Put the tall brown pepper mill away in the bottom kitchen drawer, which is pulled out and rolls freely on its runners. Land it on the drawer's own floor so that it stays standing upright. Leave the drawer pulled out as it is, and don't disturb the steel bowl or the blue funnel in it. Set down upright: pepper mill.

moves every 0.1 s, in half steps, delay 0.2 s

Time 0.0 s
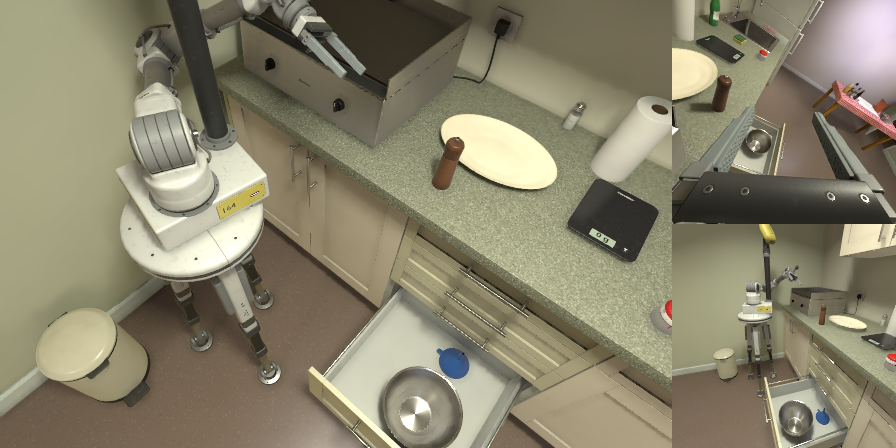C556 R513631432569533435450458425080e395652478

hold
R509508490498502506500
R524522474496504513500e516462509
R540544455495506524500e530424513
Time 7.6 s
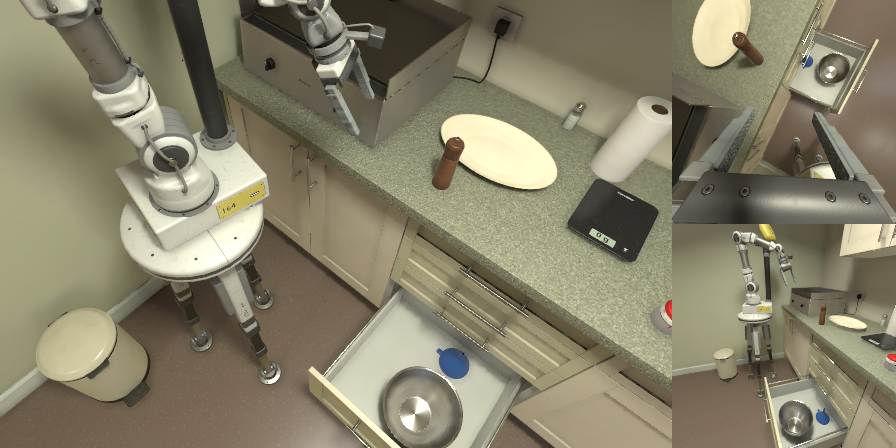C556 R519634404539592505466520408080e410553383

R612530545504474516500
R609540548497474510500
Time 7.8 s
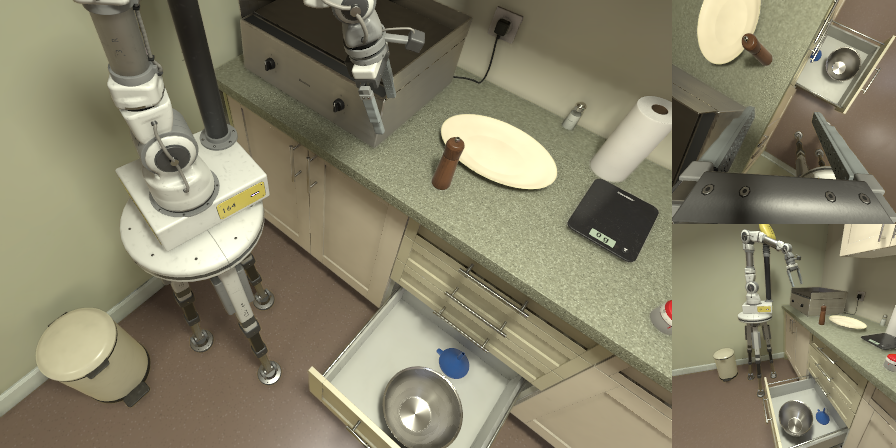C556 R531635408532594511471521406080e425552390

R603550553489476501500
R596558555483480493500
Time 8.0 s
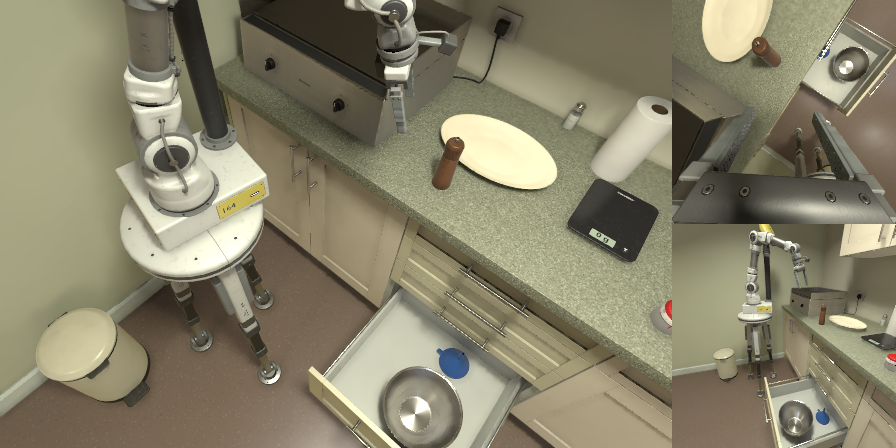C556 R542638412526596515479520404080e440554397

R587562552481484488500
R577564550478488483500e559534534
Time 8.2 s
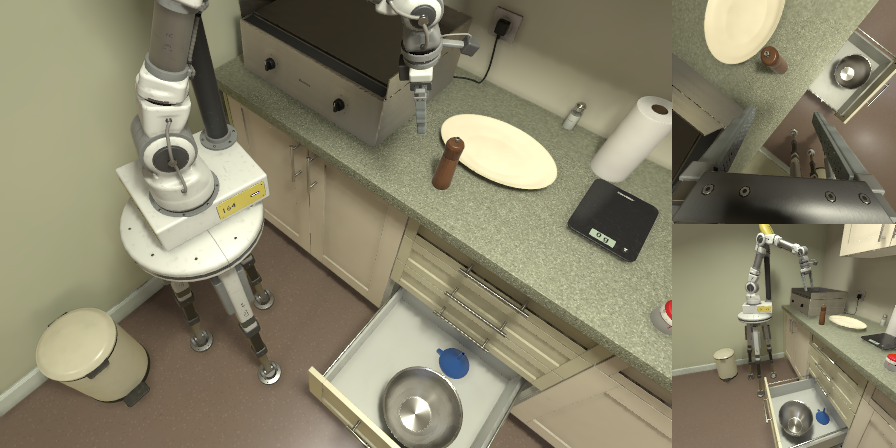C556 R552643417524596513486516402080e452558403

R561556541479490479500e541526522
R544544534483494480500e525520520
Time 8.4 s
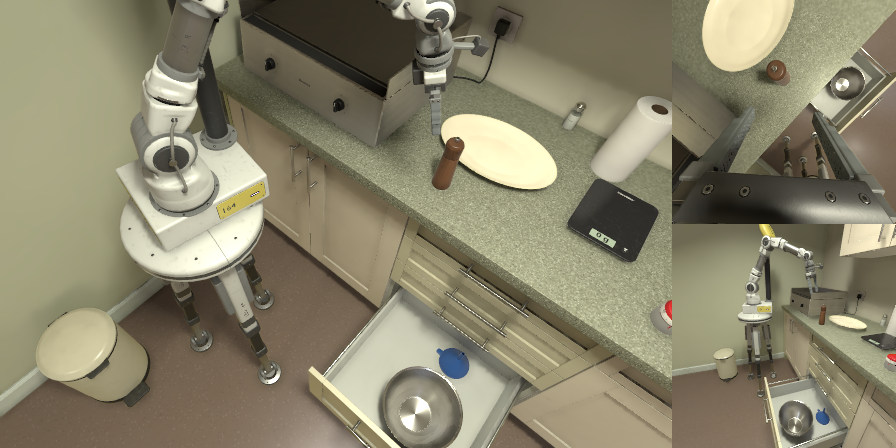C556 R560650422527596507492510401080e460562408

R527528520489496486500
R513512512
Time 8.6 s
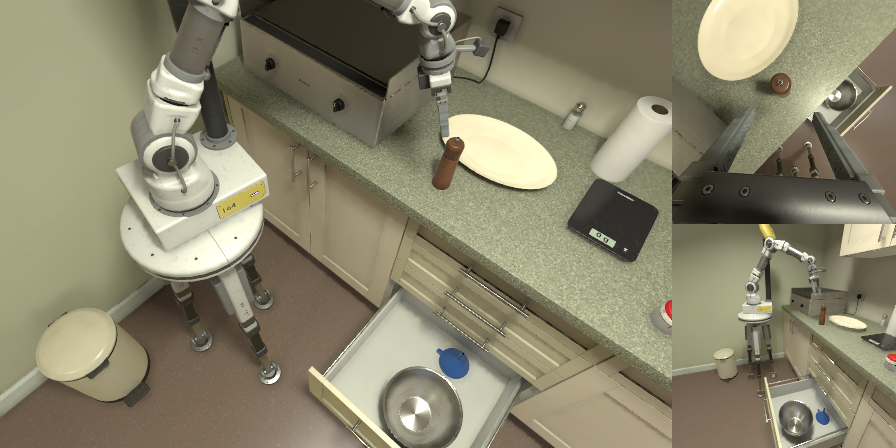C556 R566655426533594502495503400080e465565410

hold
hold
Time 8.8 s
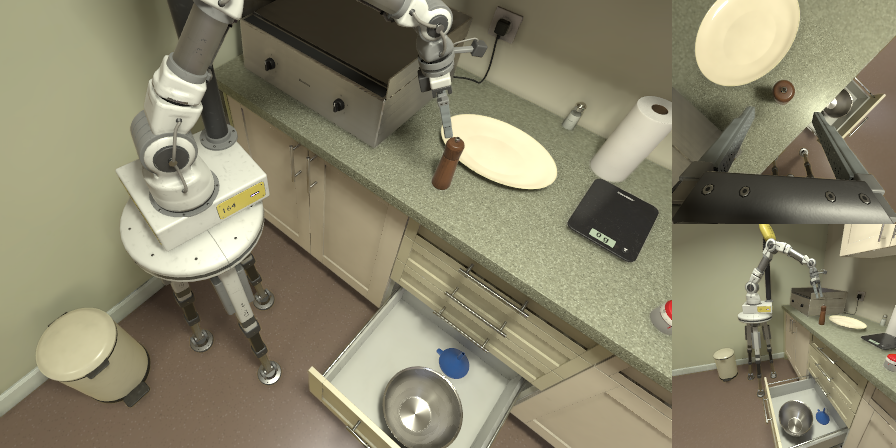C556 R568658428537593499496500400080e467567412

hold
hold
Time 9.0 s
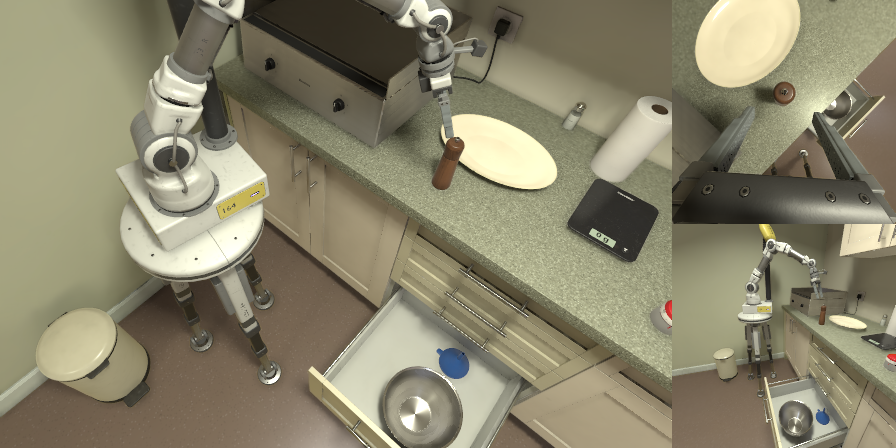C556 R568658428537593499497500400080e467567413

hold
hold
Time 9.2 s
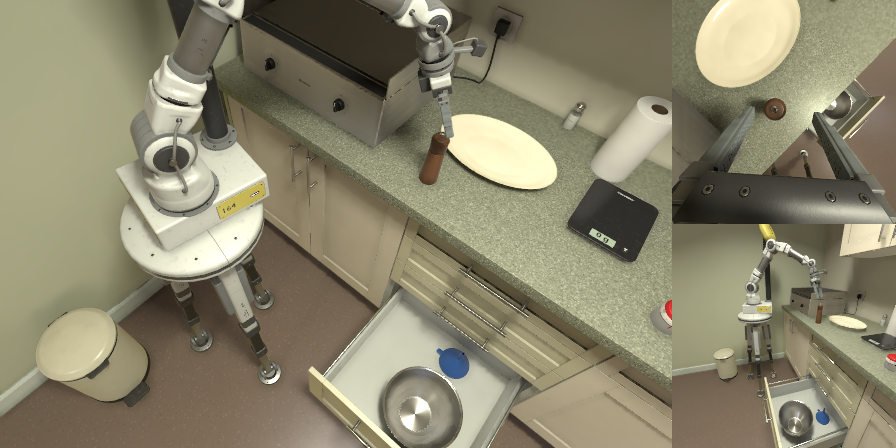C556 R568658428537593499497500400080e467567413

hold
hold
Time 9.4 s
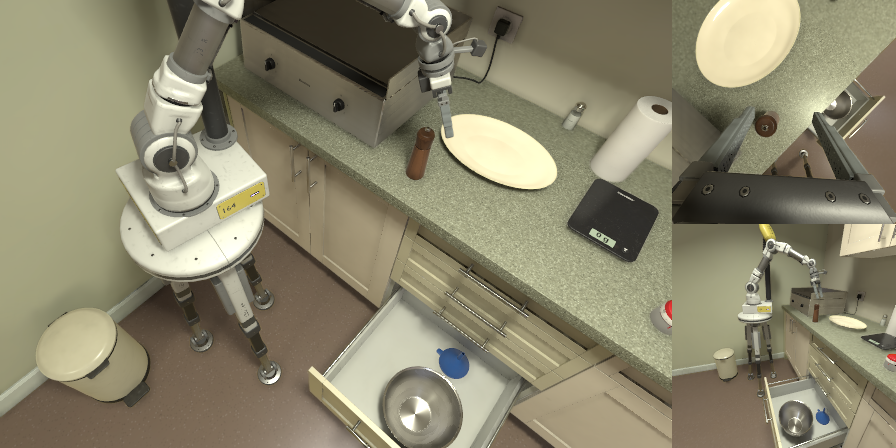C556 R568658428537593499497500400080e467567413

R479504506500494500500
R458508515500486500500
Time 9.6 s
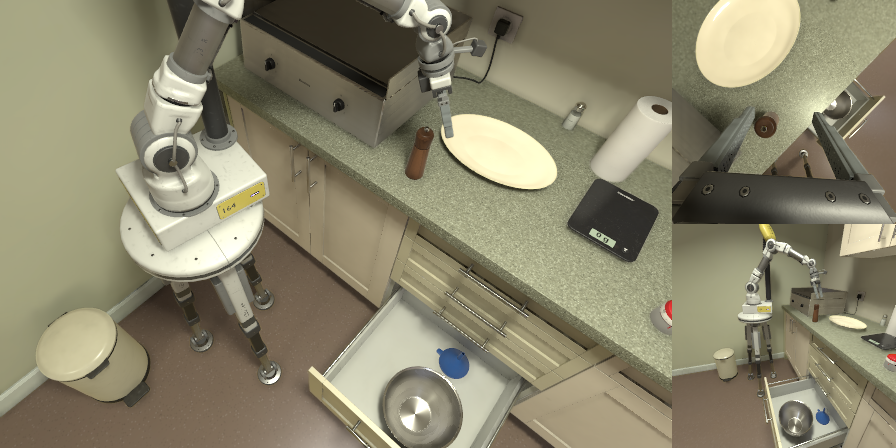C556 R568658428537593499497500400080e467567413

R434514527498478499500e462474479
R430526534498474499500e467474472
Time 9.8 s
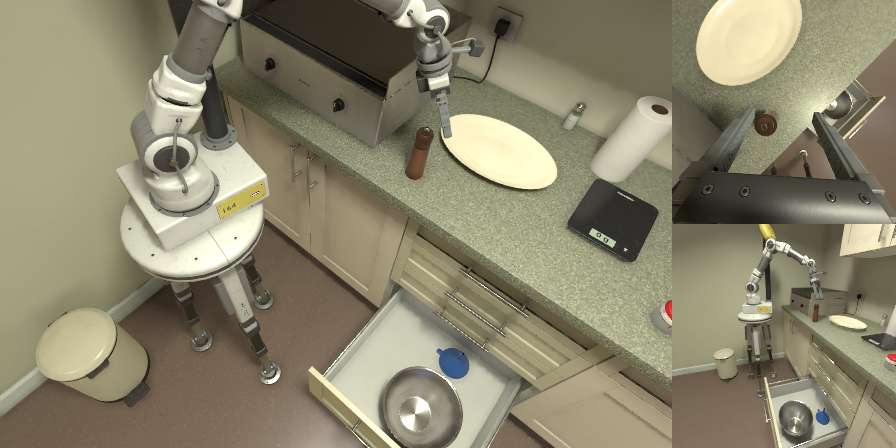C556 R567658428537593499498500400080e466566412

R454556530500478500500e499494475
R489584522500484500500e540518483
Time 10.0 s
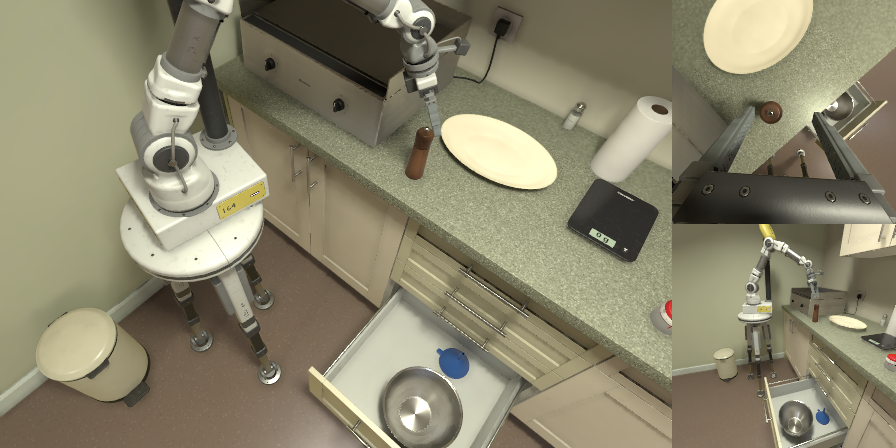C556 R560660432537593502507500400080e463564411

R523604513e572540488
R536600511e578546496
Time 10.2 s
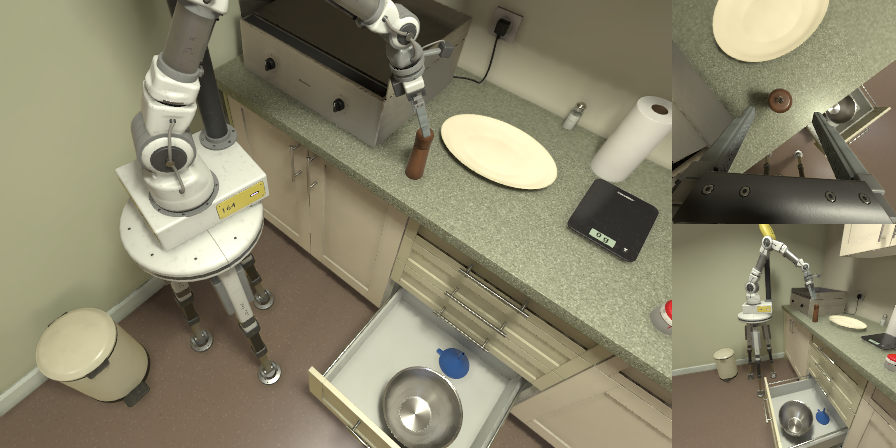C556 R555665434538593505514500401080e461562408

R534586506e567546505
R527572506e552540507
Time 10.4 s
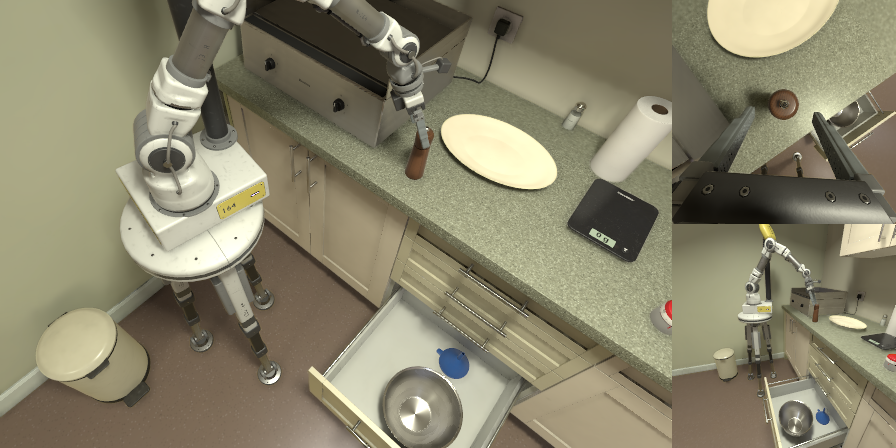C556 R557673435537593505516499401080e468566407

R520550502
R514534502
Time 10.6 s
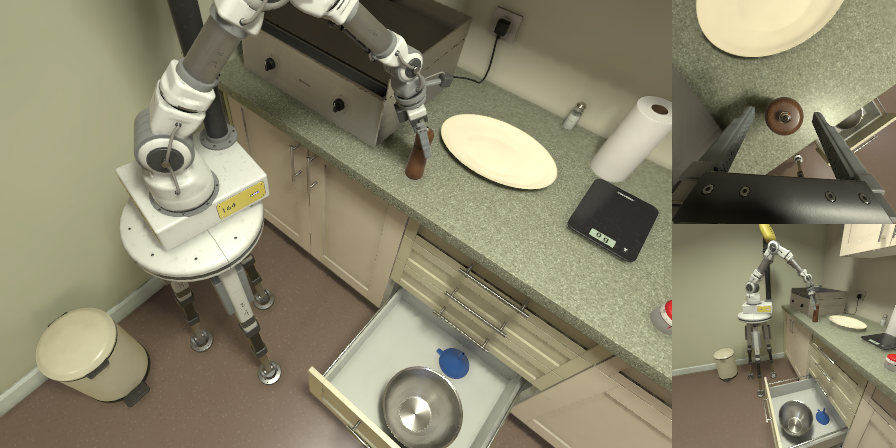C556 R561684436537593505516499401080e475570407

R508516500
hold
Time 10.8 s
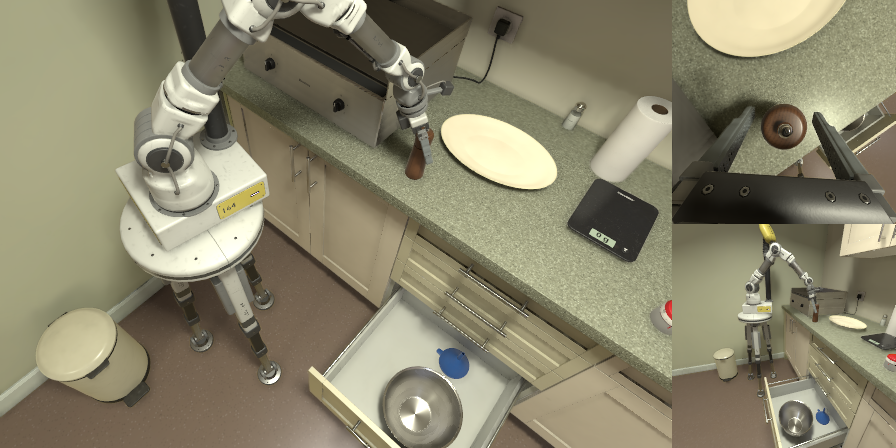C556 R563689436537593505516499401080e479574408

hold
hold
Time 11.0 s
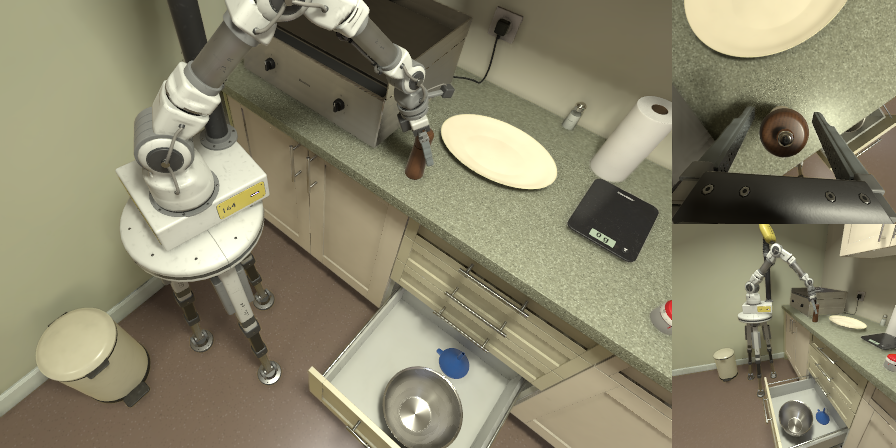C556 R564690437537593505516499401080e480575408

hold
R500500500502500501460
R500500500502500501460
R500500500500500500460
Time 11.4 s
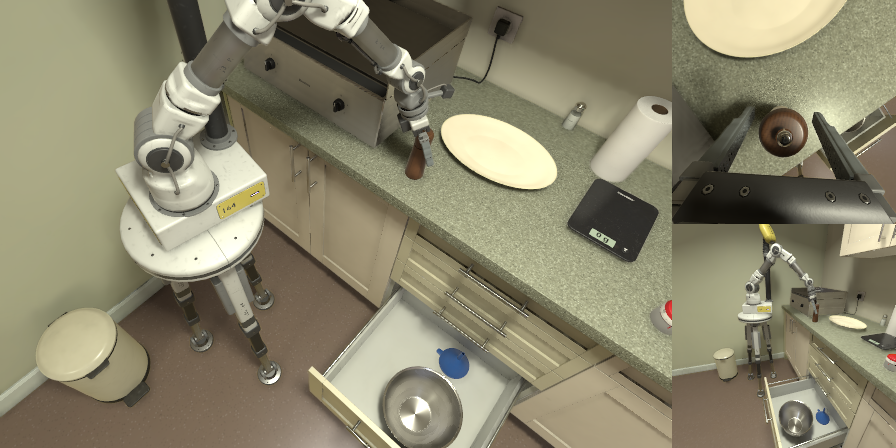C556 R564690436537593505516499401080e480575408

R499500502500500500460
R499500502500500500460
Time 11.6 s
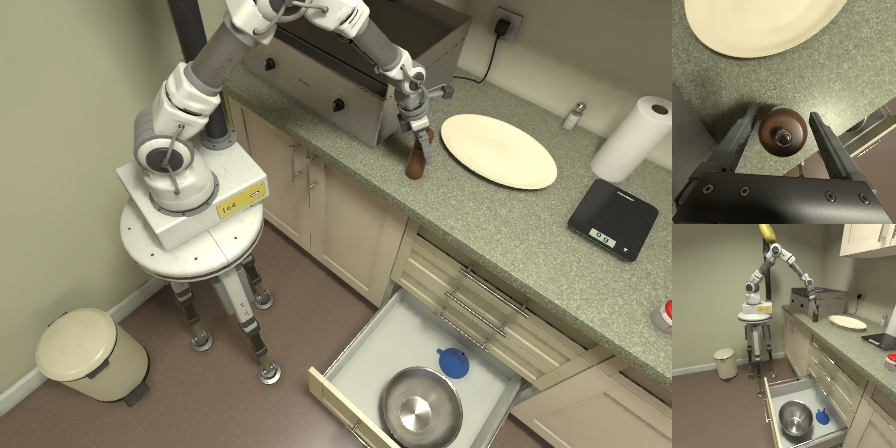C556 R564690436537593506516500401063e480575408

R500500500500500500490
R500488500500498500490
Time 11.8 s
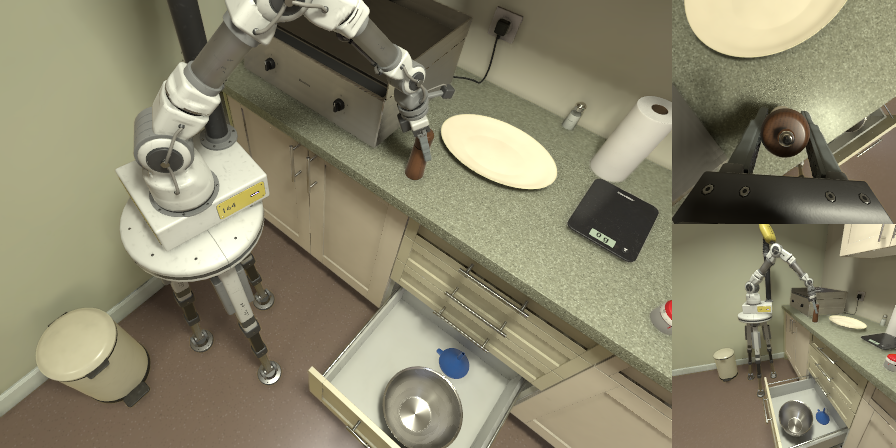C556 R564690436537593506516500401043e480575408

R500466500500500500490
R500438494
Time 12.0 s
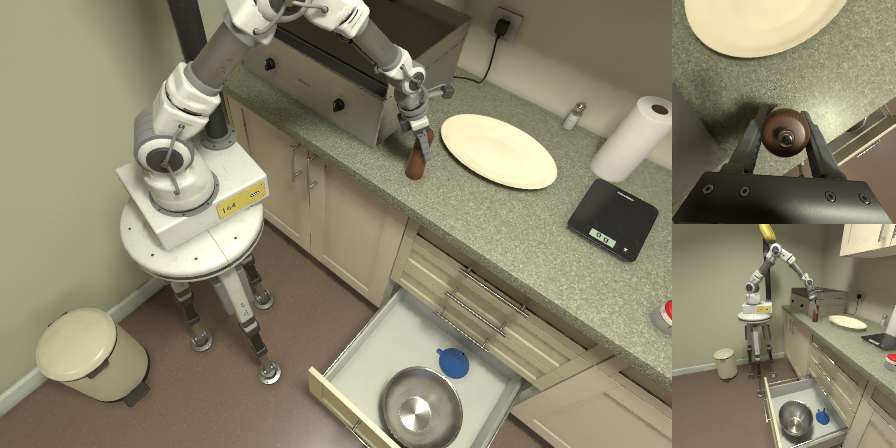C556 R564690437537593506516500401043e480575408

R498416487
R493420460500504500500
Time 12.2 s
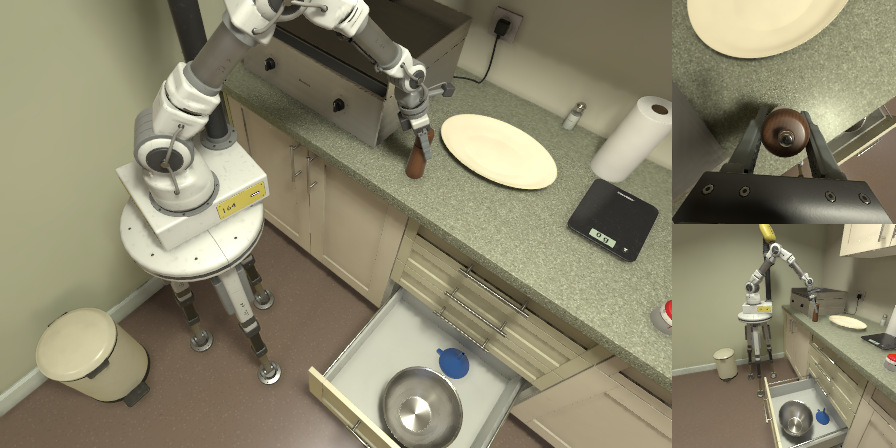C556 R564689437537593506517500401043e479574407

R486444427500510500500
R479474400500514500500
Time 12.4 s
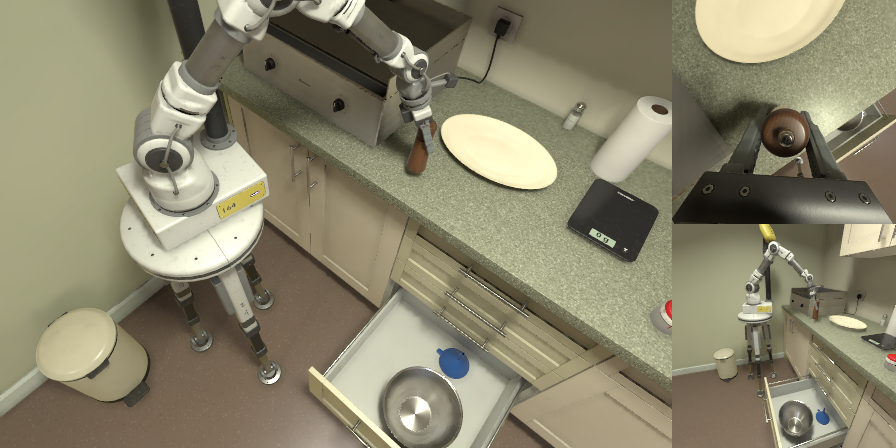C556 R564680436537593506516500401043e476571405

R477490385500514500500
R475496384500514500500
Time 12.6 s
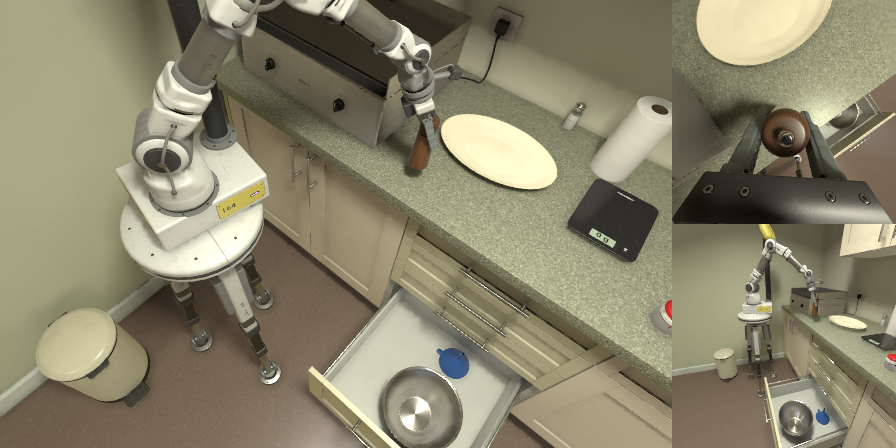C556 R562674430537593505513500401043e472567401

R476500383500514500500e475486443
R475502384500516500500e478490439
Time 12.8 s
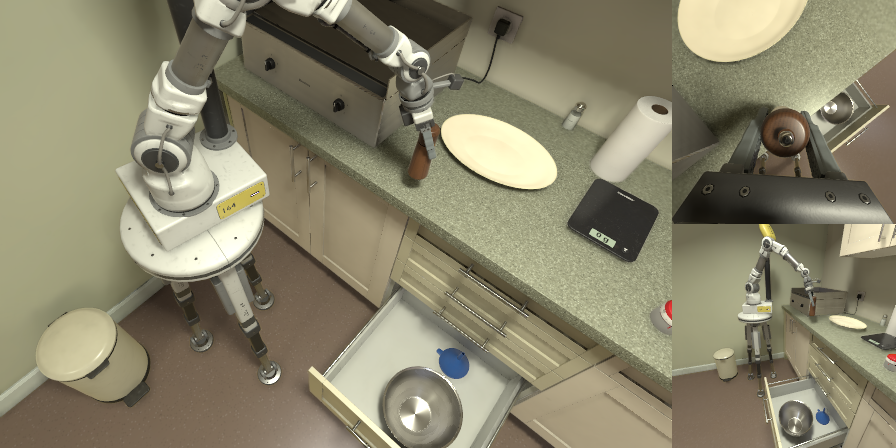C556 R560672419538593503509500400043e469565396

R476506383499516502500e480494434
R477510387500514500500e483496437
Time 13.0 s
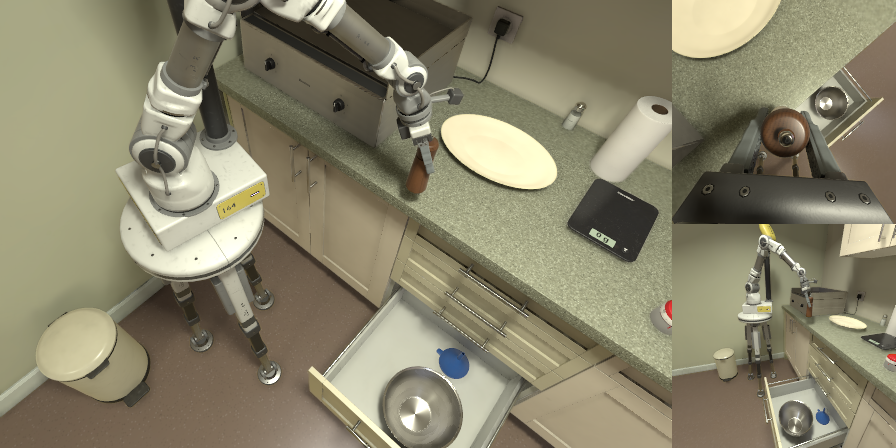C556 R559672410538593502505500400043e466563391

R477518387500514500500e487500436
R476528389500514500500e492506435
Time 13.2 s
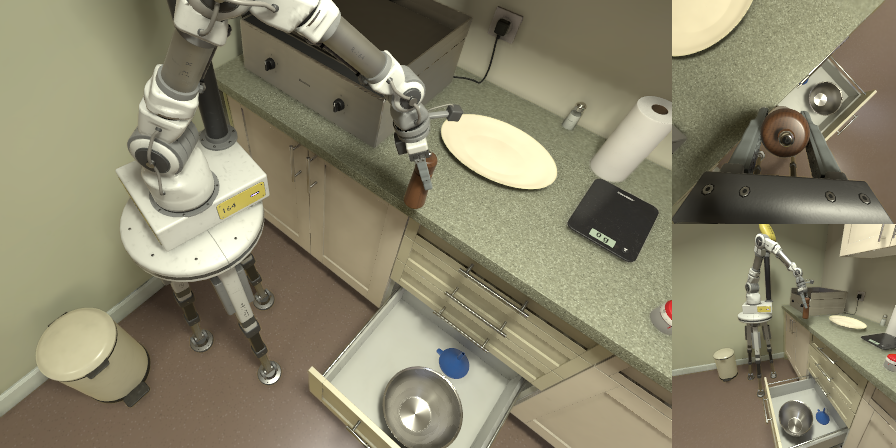C556 R556673396538593500498500400043e464563385

R477540393500514500500e499514439
R479552400500514500500e507518448
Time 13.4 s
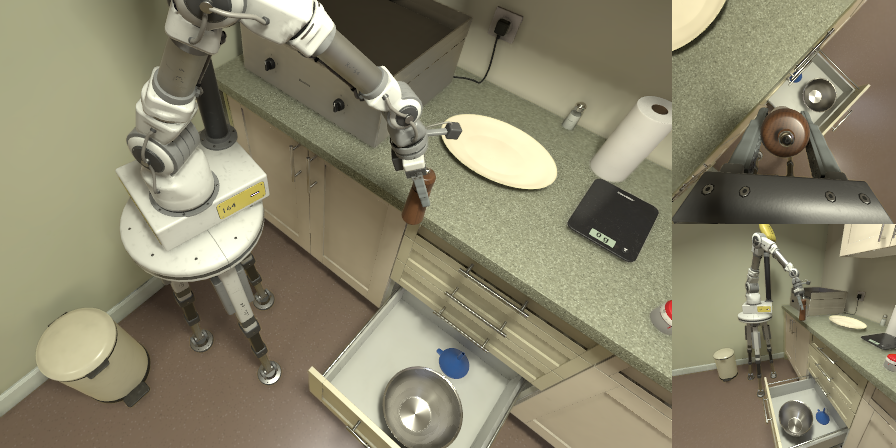C556 R553674385538593498494500400043e463562379

R481562403500514500500e516524451
R482574411499514502500e529530458
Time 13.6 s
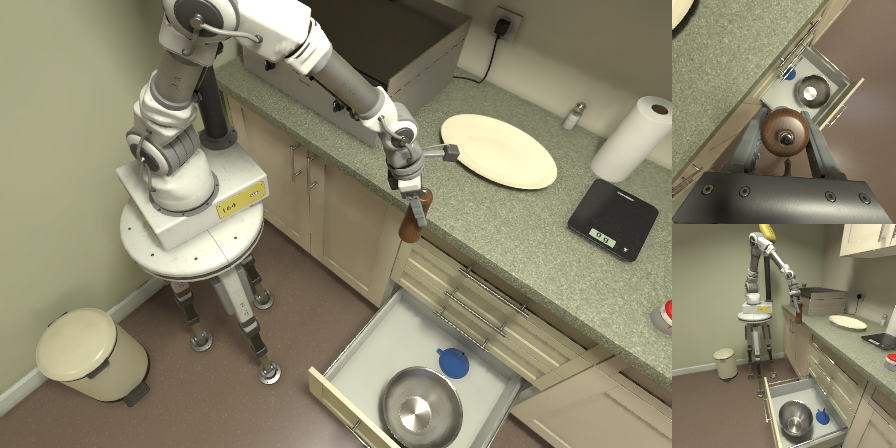C556 R551678374538593496489500401043e462564372

R483584422500514500500e540536470
R486592435500514500500
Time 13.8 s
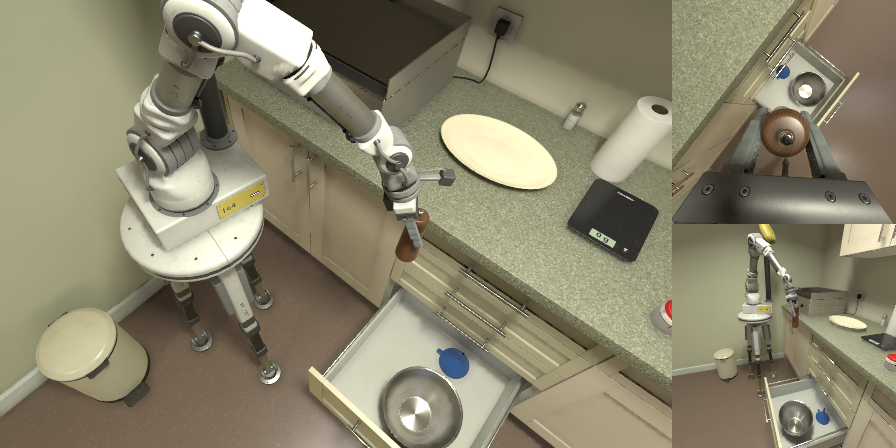C556 R549684365537593494484500401043e464566367

R487600444500516500500
R491606454498516499500
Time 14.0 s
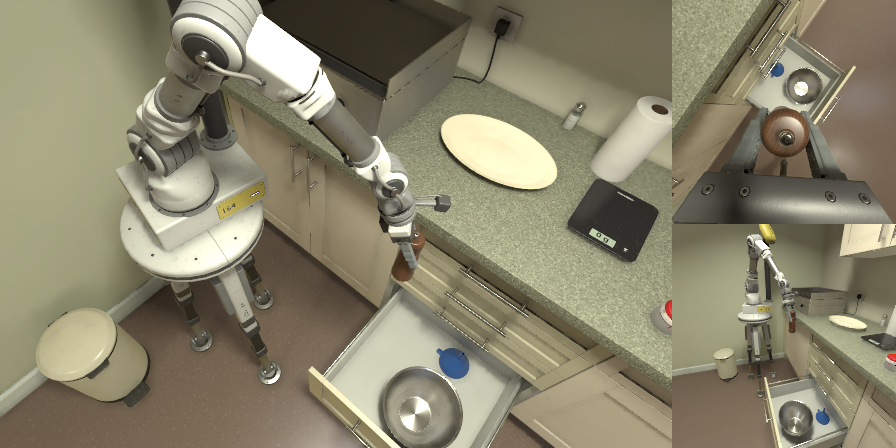C556 R548692357537593493480501402043e467569364

R492608462498514499500
R492610469498514499500
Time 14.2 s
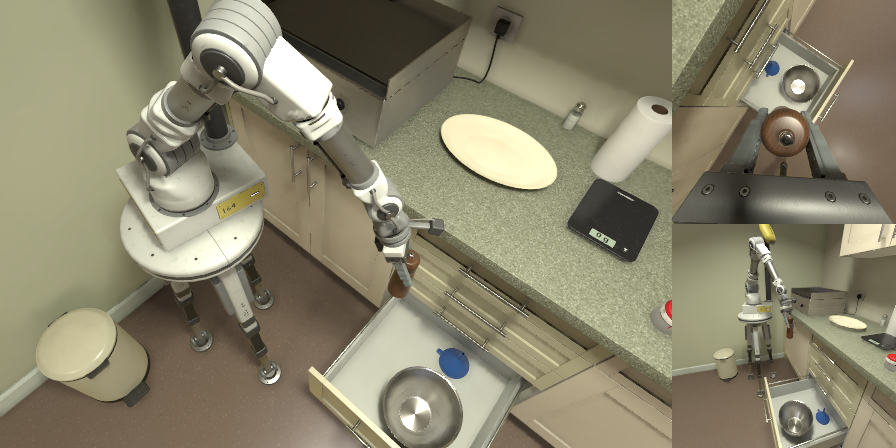C556 R546702351536593491475501403043e473574363

R493612473500514500500
R494614477500516500500
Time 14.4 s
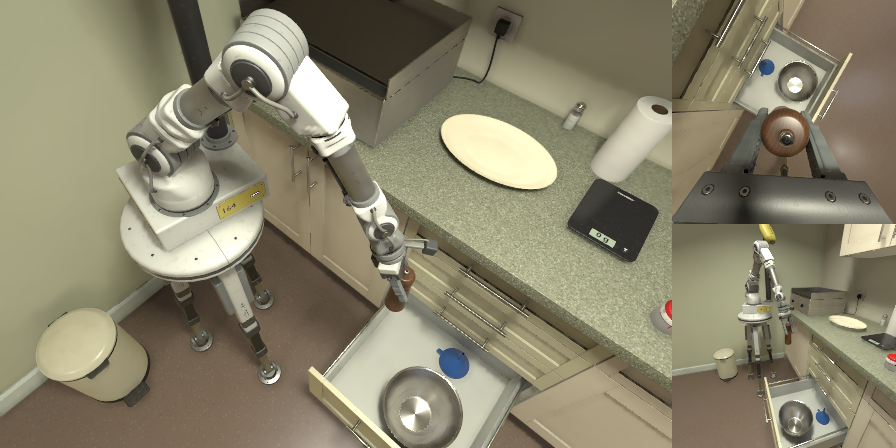C556 R546712347536593489470500405043e481580365

R494614477500516500500
R494612477500514500500
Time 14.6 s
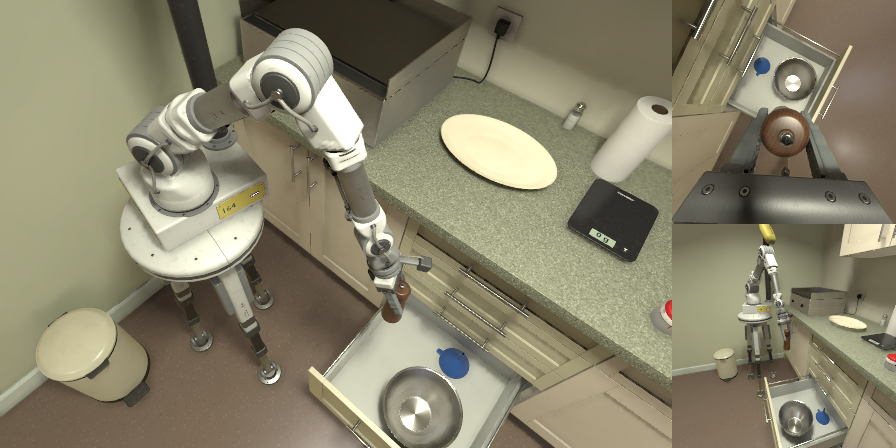C556 R545723344536593488466501406043e489587368

R494614477500514500500e554604507
R494614479500512500500e546606501
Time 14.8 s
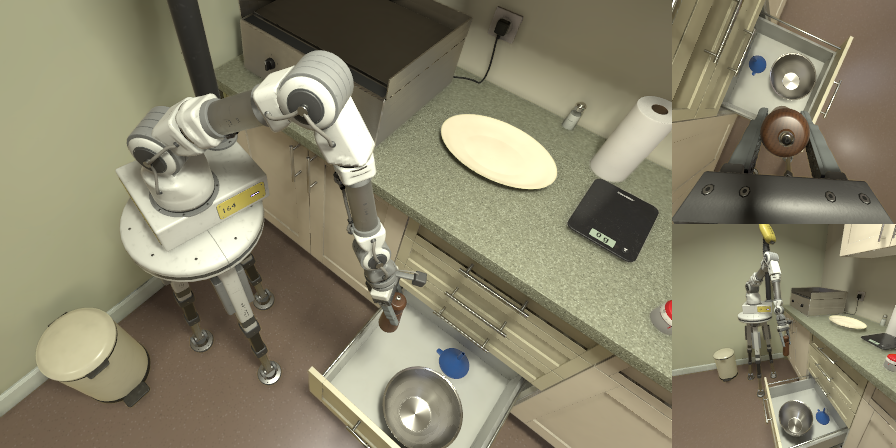C556 R545732343535593486462501408043e497596370

R495614480498508499500e537608496
R496614478e528610489
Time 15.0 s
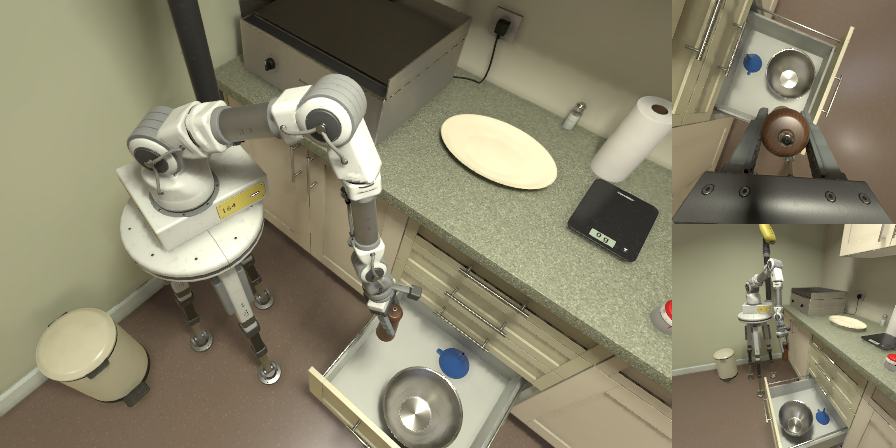C556 R544746340534593484456501410043e502606371

R495612480500502500500e520608489
R494612479e513612485
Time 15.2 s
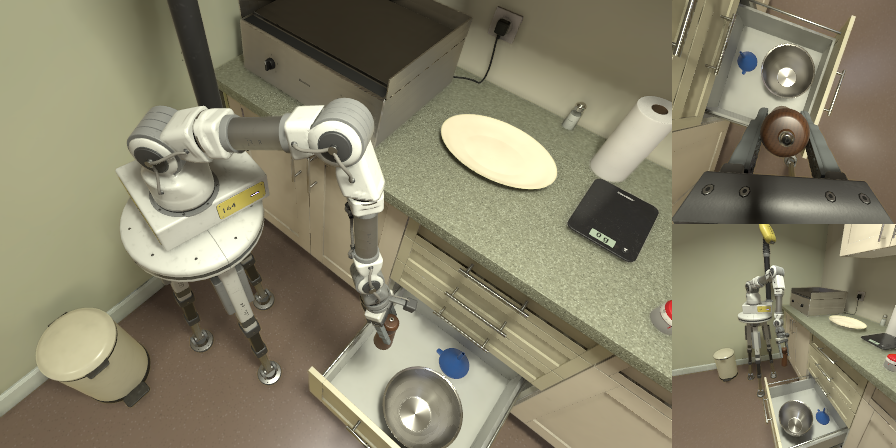C556 R543757338533593483454501411043e506617370

R495612480e505612483
R495614480e497614482
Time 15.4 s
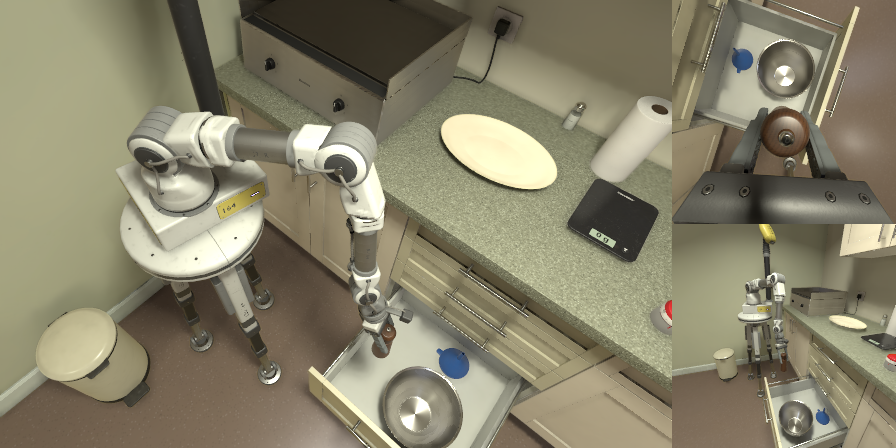C556 R543769336533593483453500412043e508628369

R496614484e490616485
R495608490e484612485
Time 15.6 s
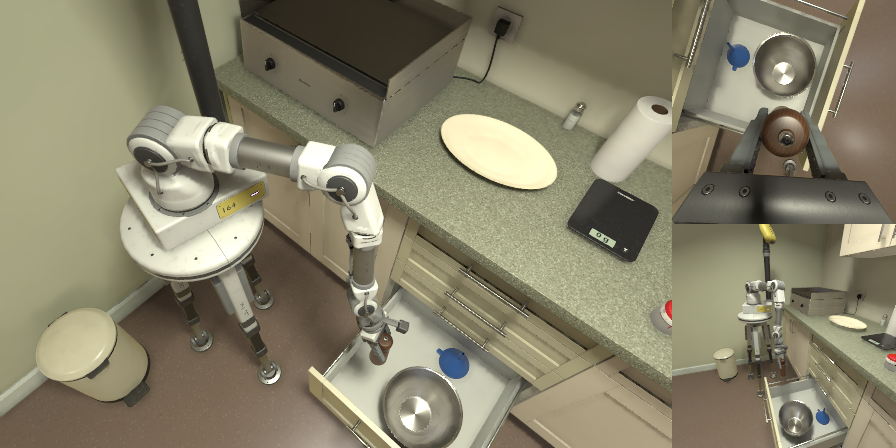C556 R543780334533593483453501412043e509639367

R496598493e480604490
R499578498e479584492
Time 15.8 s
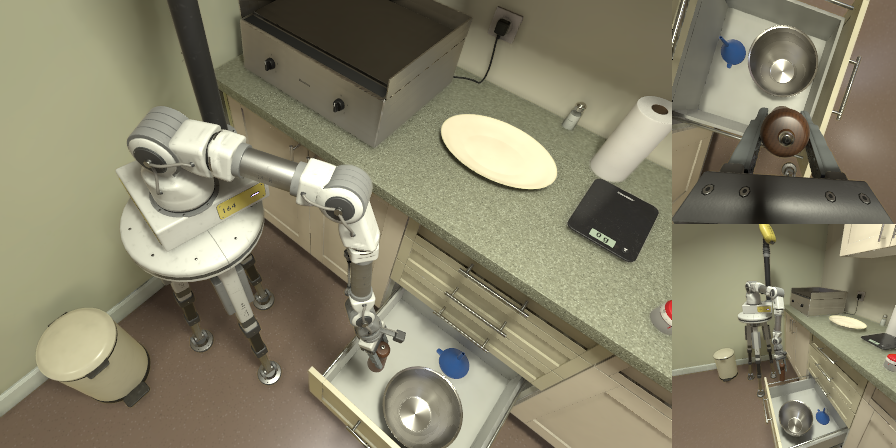C556 R542791332533593483453501412043e508650365

R501558498e482562497
R500536500
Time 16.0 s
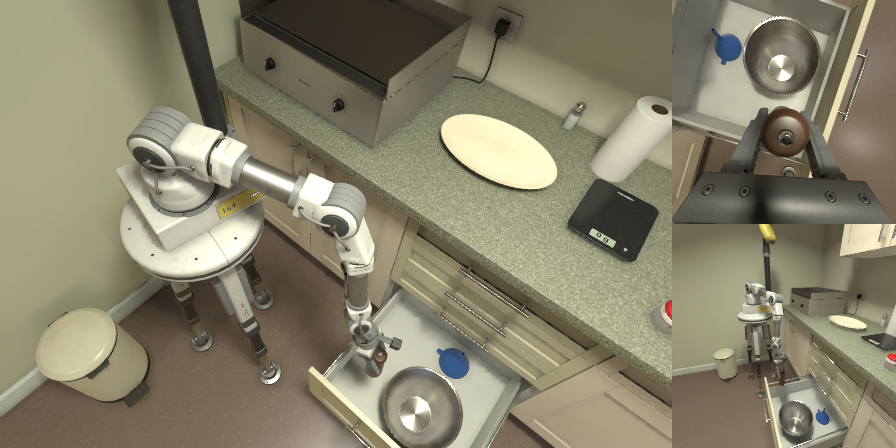C556 R542799331533593483453501412043e506661364

hold
hold
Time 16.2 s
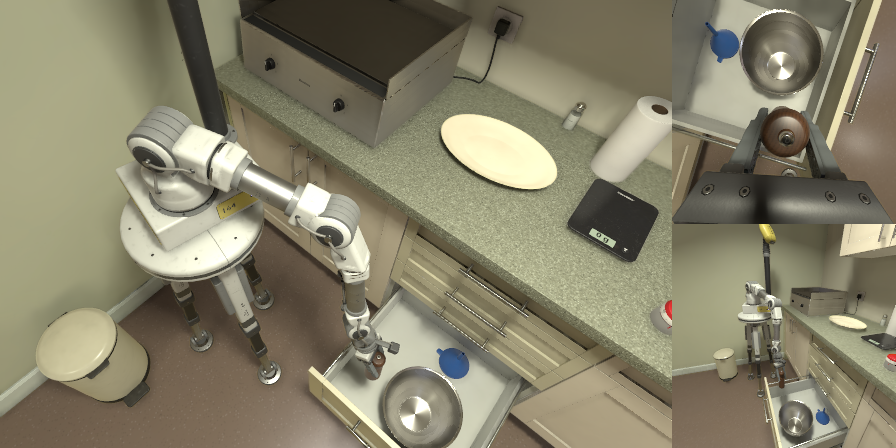C556 R542808331533593483453501412043e504668363

R502498501
hold
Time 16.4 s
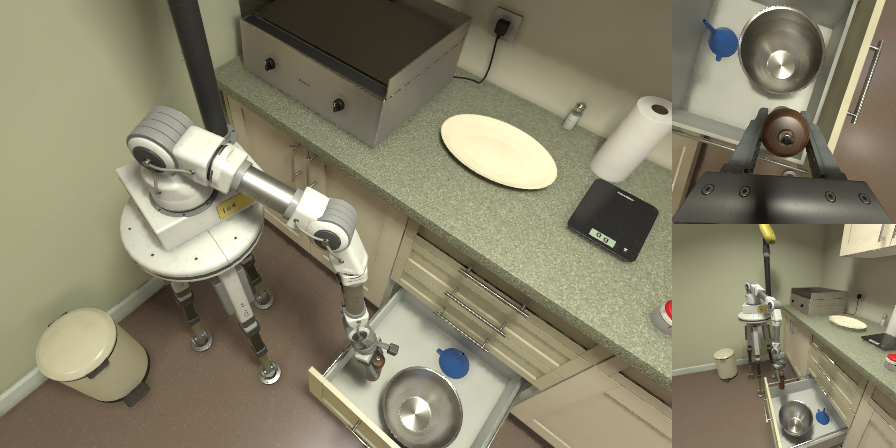C556 R542810331533593483453501412043e503670364

hold
R500504500
R500512500e501512498
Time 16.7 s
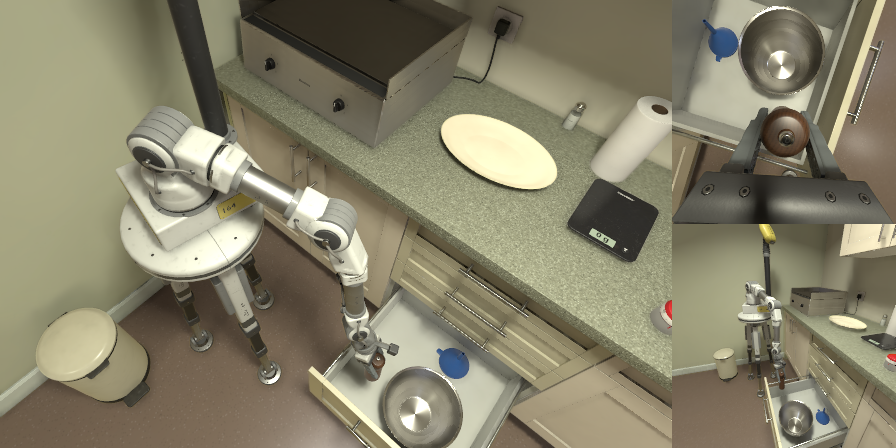C556 R542810331533593483453501412043e503670364

R498524499e501524498
R498536499e502534501
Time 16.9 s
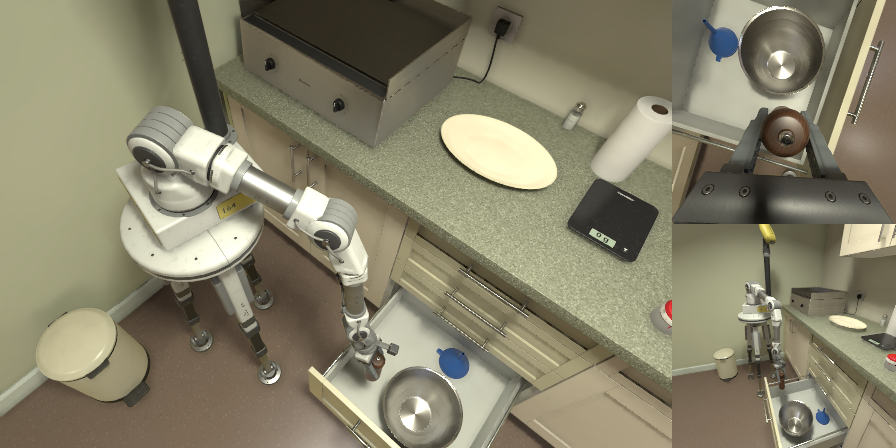C556 R542810331533593483453501412043e503670364

R501542498e500544500
R502552501e498554499
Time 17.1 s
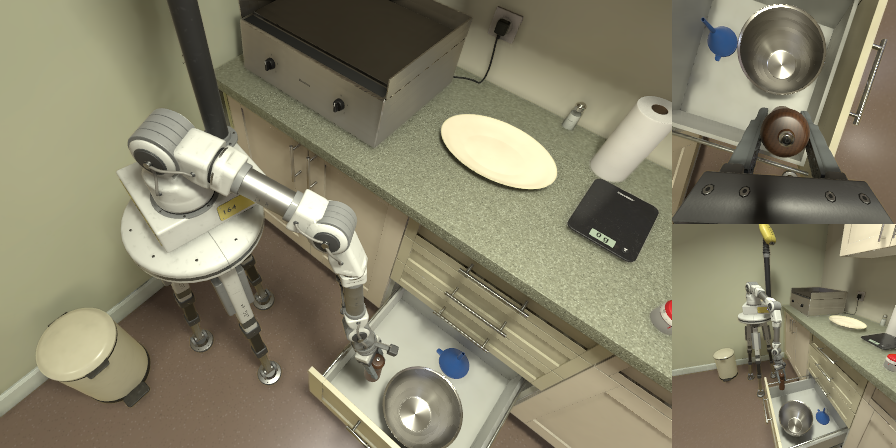C556 R542812331533593483453501412043e503673363

R500556500e496558499
R498554501e498556499
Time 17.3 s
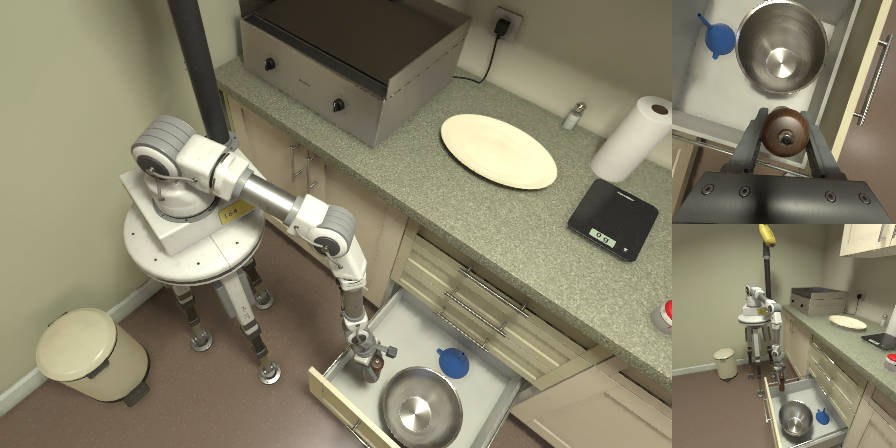C556 R542817331533593483453501412043e503677363

R500546500e500546500
R500544500e500544500
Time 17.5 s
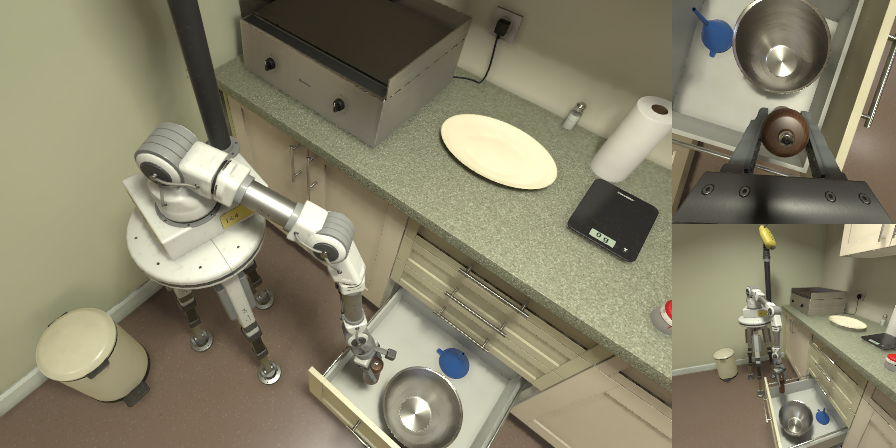C556 R542822331533593483453501412043e502683363

R500544500e502544501
R500548500e500548500
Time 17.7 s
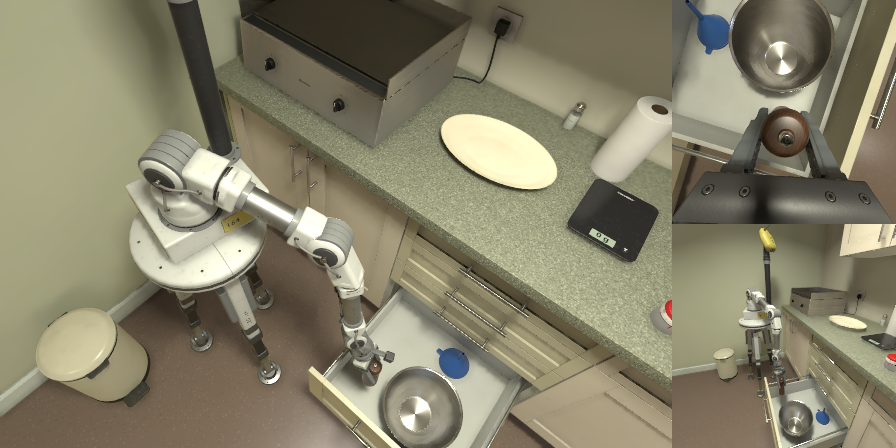C556 R542827331533593483453501412043e502687363

R500546500e502546501
R500546500e500546500
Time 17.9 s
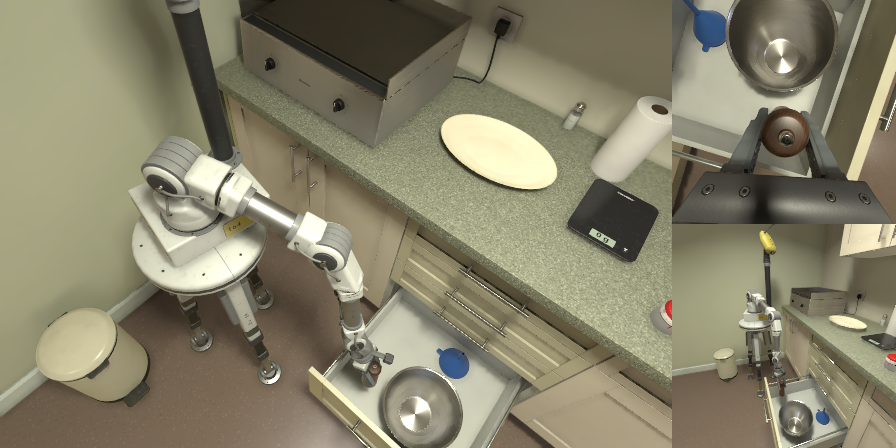C556 R542832331533593483453501412043e502692363

R500542500e502544501
R500544500e500546500
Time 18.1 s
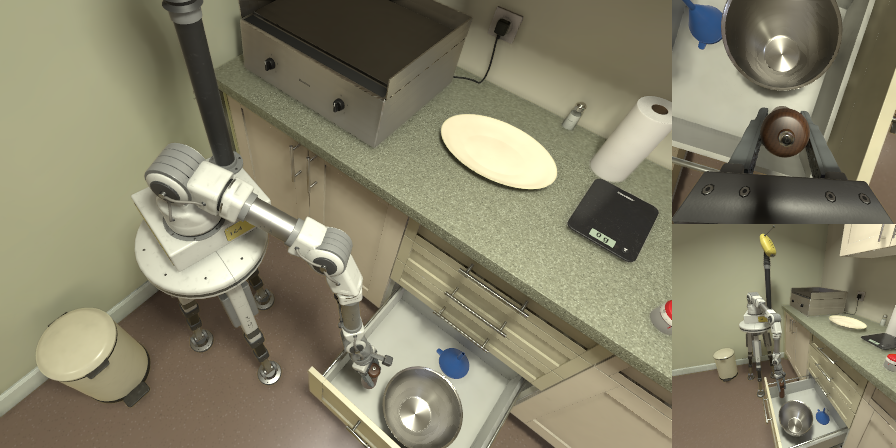C556 R542835331533593483453501412043e502697363

R500544500e500544500
R500546500e500546500
